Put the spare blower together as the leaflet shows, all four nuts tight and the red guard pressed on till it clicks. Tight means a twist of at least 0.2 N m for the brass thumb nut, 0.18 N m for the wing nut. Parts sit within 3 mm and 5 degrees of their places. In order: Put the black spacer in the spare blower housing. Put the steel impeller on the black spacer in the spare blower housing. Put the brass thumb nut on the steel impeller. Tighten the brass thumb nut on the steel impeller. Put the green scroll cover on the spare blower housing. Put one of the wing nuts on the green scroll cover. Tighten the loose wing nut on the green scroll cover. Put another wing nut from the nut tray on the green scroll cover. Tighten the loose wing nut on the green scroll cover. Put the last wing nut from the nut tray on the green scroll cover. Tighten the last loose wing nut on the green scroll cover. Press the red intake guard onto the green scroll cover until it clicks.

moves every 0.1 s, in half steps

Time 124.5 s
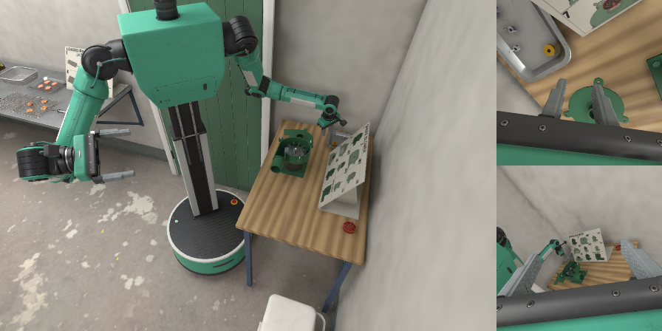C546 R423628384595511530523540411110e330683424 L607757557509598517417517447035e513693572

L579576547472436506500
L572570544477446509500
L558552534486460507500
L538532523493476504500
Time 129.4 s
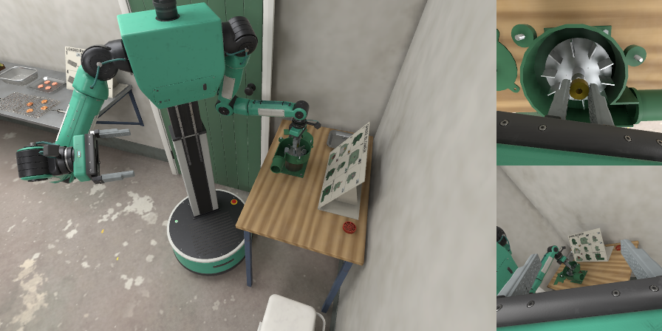C546 R423628384595511530523540411110e330683424 L559751525501600500448501415025e469703551

hold
hold
hold
L501502502
L501506502
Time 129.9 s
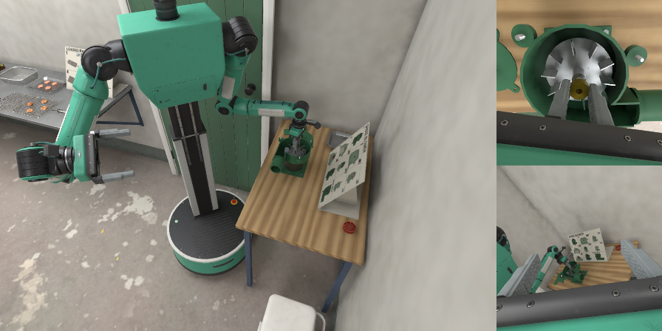C546 R423628383595511530523540411110e330683424 L559752525501600500448501415025e469703551

L502510500
L500510500
L500510502
L500510502
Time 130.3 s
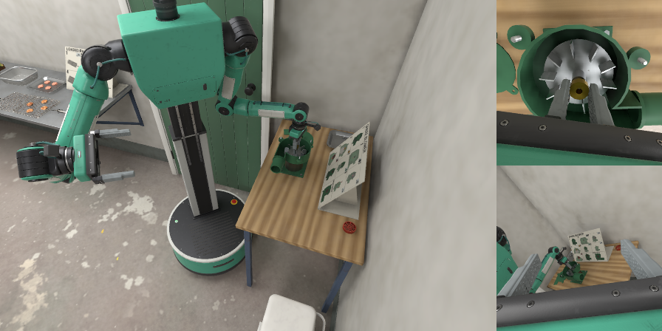C546 R423628383595511530523540411110e330683424 L559754525500600501448501415025e469703551

L500510502
L501508502
L500506502
hold
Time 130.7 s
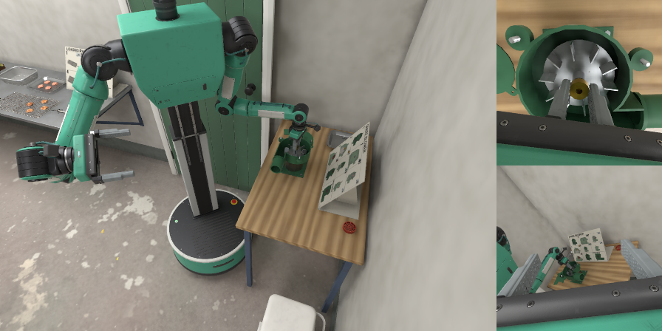C546 R423628383595511530523540411110e330683424 L559755525501600501448501415025e469703551

hold
L500500502
hold
hold
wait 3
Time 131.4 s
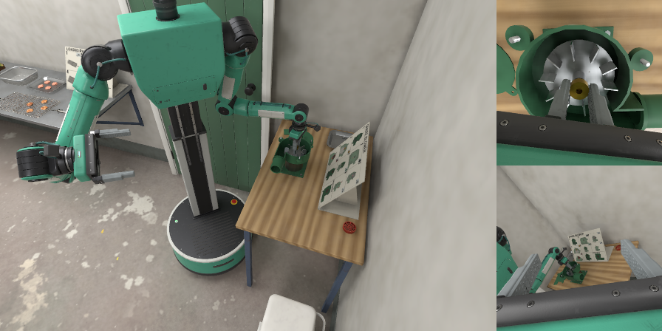C546 R423628383595511530523540411110e330683424 L559755525501600501448501415025e469703551

L500500502500544500500
L500500502498588500500
L500500502498604500500
L499500504499598498500
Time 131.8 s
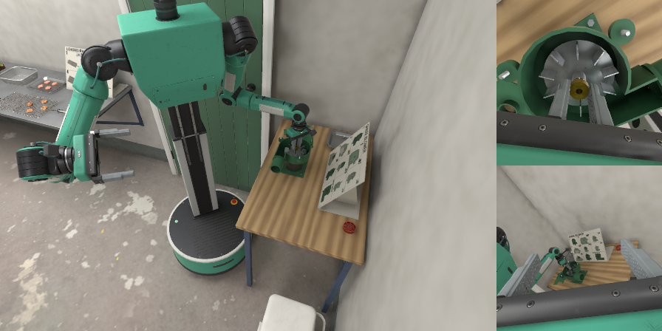C546 R423628384595511530523540411110e330683424 L559755525501600500409501459025e475699565

L499500504500562500500e527476553
L499500504500524500500
hold
hold
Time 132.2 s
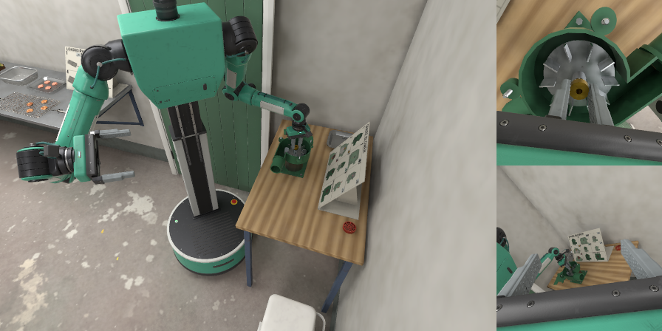C546 R423628383595511530523540411110e330683424 L559755525501600499403501477025e478695572

L499500504500500500515
L499500504500500500506
hold
hold
L501500502
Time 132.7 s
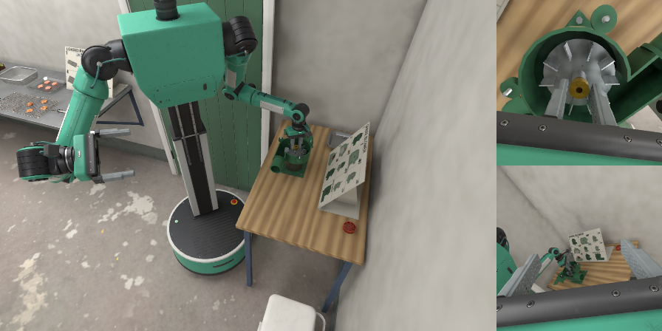C546 R423628384595511530523540411110e330683424 L559755526501600499403501477030e478695573

L498502518502496500500
L492504533
L488502526500494502500
L489500504500494502500
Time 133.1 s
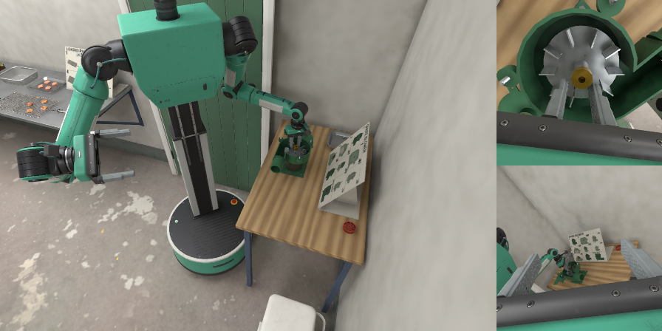C546 R423628384595511530523540411110e330683424 L558756530500600500403500474030e476694574

L504498466500494500500
L518500441500494500500
L524500452498494500500
L519498490498494500500
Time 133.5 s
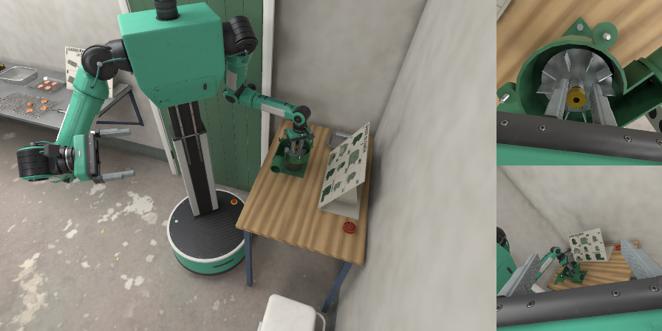C546 R423628383595511530523540411110e330683424 L560756522500600500405500469030e480698569

L502498537500494500500e489494510
L483498564500494500500e468482523
L478498552500494500500e465484518
L482498514500496498500
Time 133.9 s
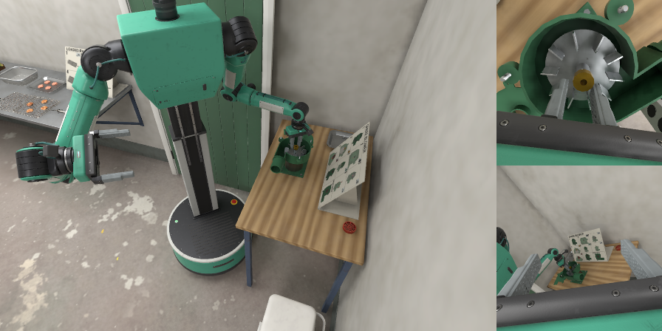C546 R422628384595511530523540411110e330683424 L558755530500600500406500465030e475695571

L499502467500496500500
L520502441500494500500
L527500455500494500500
L520500492500494502500
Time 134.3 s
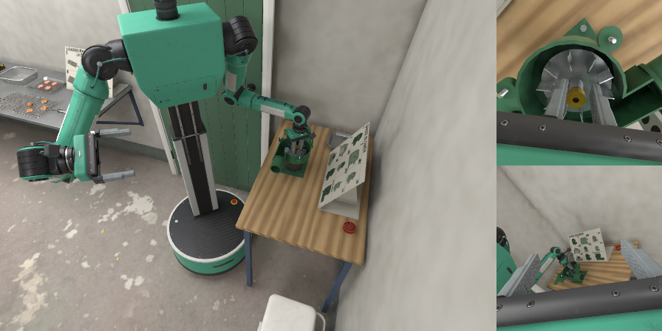C546 R423628383595511530523540411110e330683424 L561756522500600500408500461030e478699566

L499498539500494500500
L477498562498494500500
L472498551500494500500
L481498512500494500500e475498494
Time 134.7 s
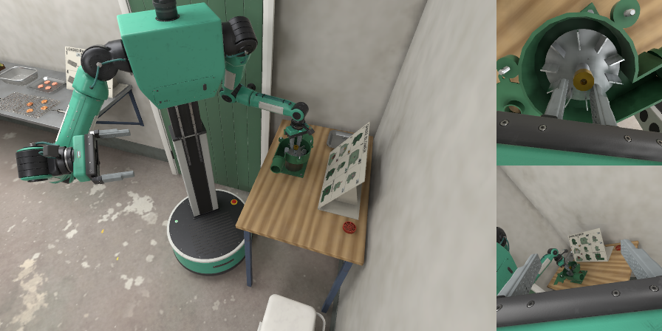C546 R422628384595511530523540411110e330683424 L557756530500600500410500457031e474696570

L504500466500494500500e505518468
L526500442500494500500e530528458
L532500458500494500500
L522500495500494500500
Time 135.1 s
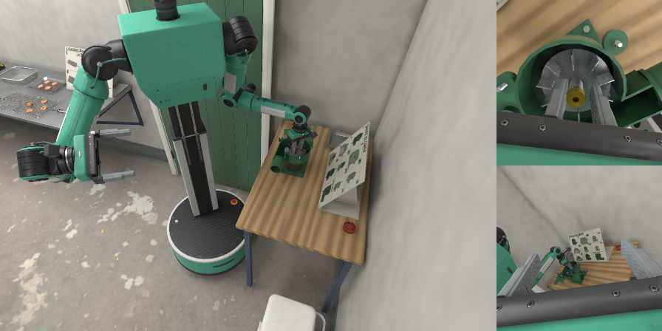C546 R423628383595511530523540411110e330683424 L561756522500600500412500453030e477700563

L495500538500494500500
L471500561500494500500
L466498548
L479498510500496498500
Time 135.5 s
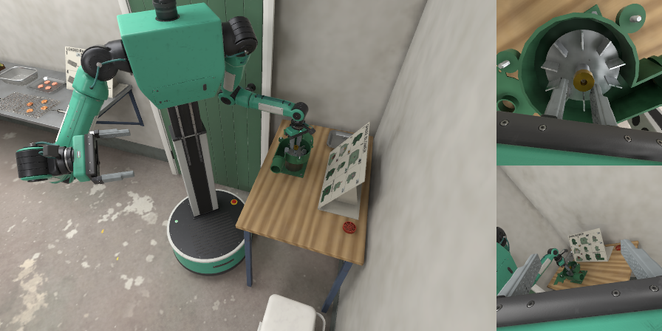C546 R422628384595511530523540411110e330683424 L557756529500600500414500449030e472697567

L506500466500494500500
L531502446500494500500
L536500461500494502500
L521500497500494502500
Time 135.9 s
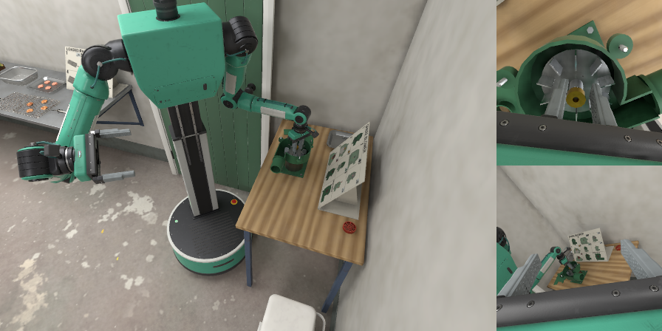C546 R423628384595511530523540411110e330683424 L561756522500600500416500446030e477701562

L493498537500494500500
L465498560500494498500e452482520
L463498545500494498500
L480498508500494500500
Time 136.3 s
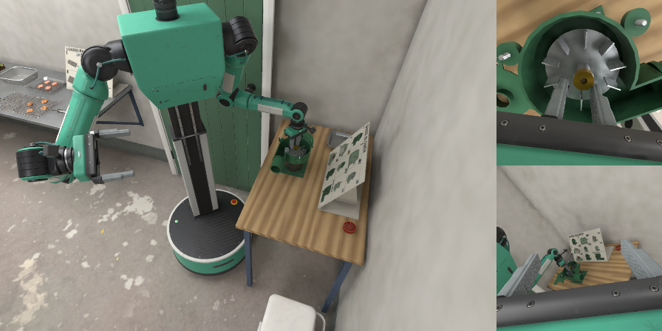C546 R422628384595511530523540411110e330683424 L557756529500600500419500442031e470698564

L510502465500494502500
L537502447500494500500
L539500464500494500500
L521500499
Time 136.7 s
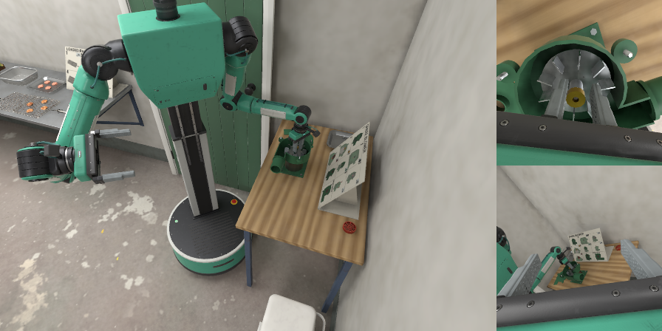C546 R423628383595511530523540411110e330683424 L562756522500600500422500438030e476702559

L489498537498494500500
L462498555498494500500
L459498542500494500500
L478498507500494498500
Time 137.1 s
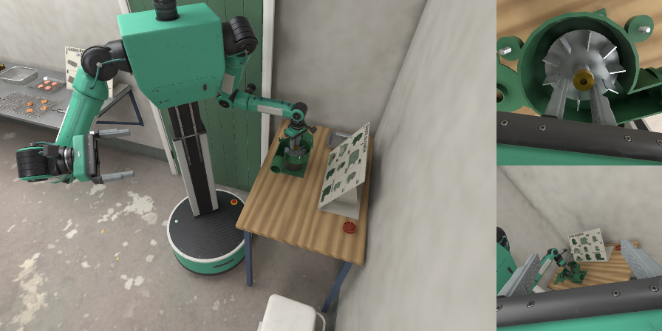C546 R422628384595511530523540411110e330683424 L557756529500600500424500435031e470699562

L514500468500494500500
L540502450502494500500e543526459
L543502467500494500500
L523500499500494502500
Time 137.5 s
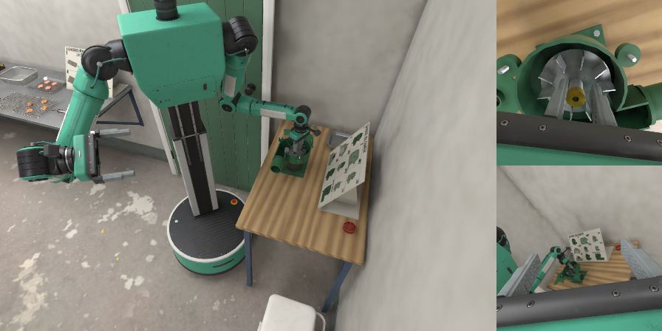C546 R423628384595511530523540411110e330683424 L561756523500600500427501432031e475703556

L485498536500494500500
L457498552498494500500
L456498539500494500500
L478498505500494500500
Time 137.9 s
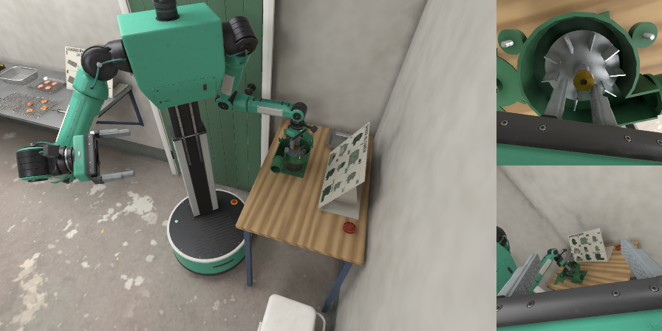C546 R422628384595511530523540411110e330683424 L556756529500600500431500428030e468700559

L516500469500494500500
L543502455502494500500
L544500471500496500500
L522500503500496500500
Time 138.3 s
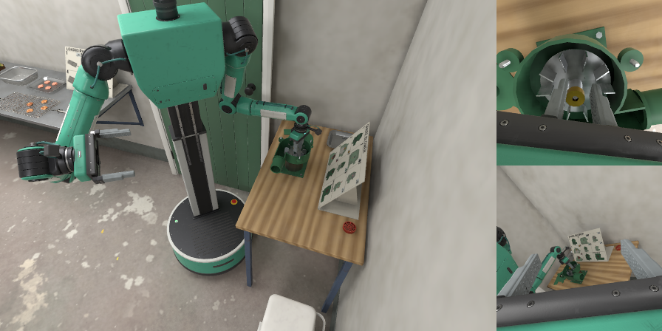C546 R423628383595511530523540411110e330683424 L562756522500600500434500425030e474703554

L483498537500494500500
L454498549500494500500e446484512
L455498533500494500500e450488503
L479498501500494500500
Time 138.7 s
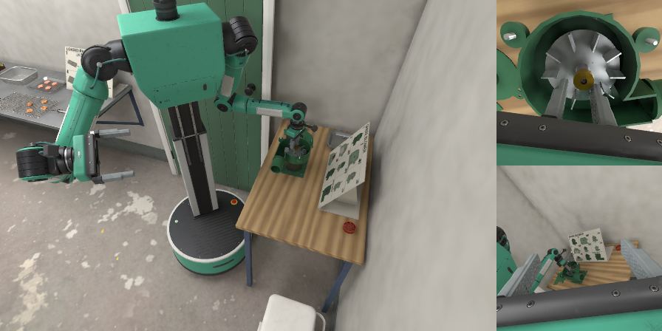C546 R422628384595511530523540411110e330683424 L556756529500600500437500422030e467701556

L517502469500494500500
L549502458500494500500
L547500476500494500500
L521500505498494500500
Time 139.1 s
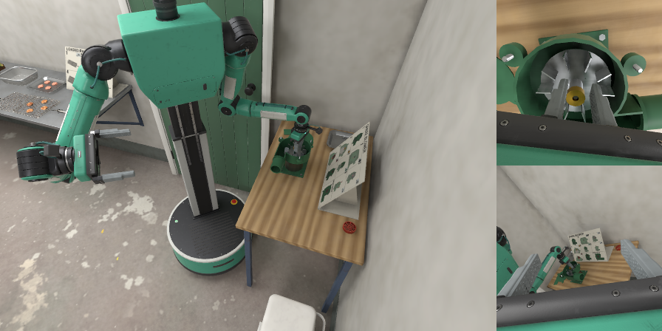C546 R423628383595511530523540411110e330683424 L562756523500600501441501419030e474704551

L482500533498494500500
L451498544498494500500
L458498531500494500500
L486498509502494500500
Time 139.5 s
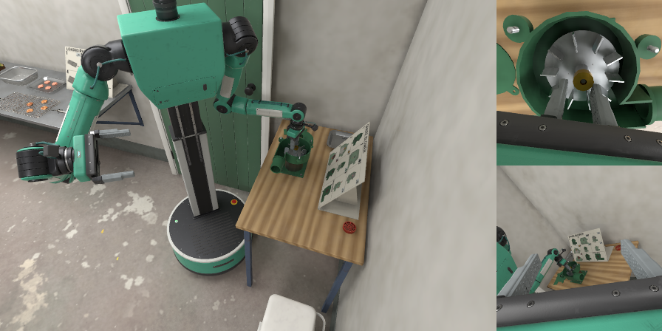C546 R422628384595511530523540411110e330683424 L556756528500600500445500417031e466702553

L511504488500494500500
L523508483500494500500
L517506488
hold
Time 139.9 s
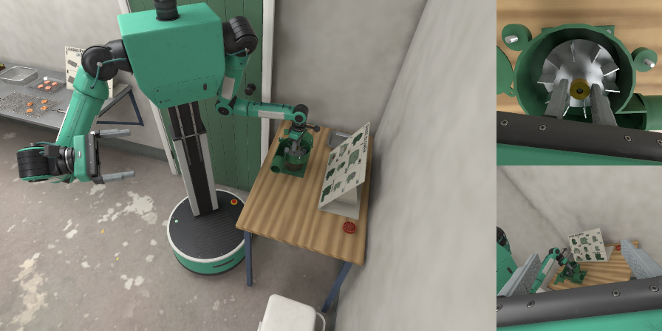C546 R423628383595511530523540411110e330683424 L559757526500600500448500415030e469703551

hold
hold
L501500502500500500470
L501500502
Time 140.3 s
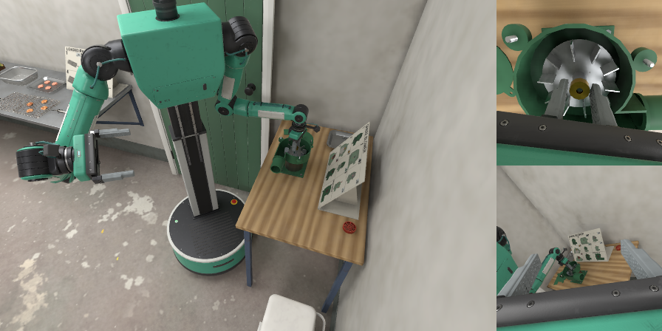C546 R423628384595511530523540411110e330683424 L559757526500600500448500415030e469703551

hold
L501500502
L501500502500504500500
L501500502500522500500
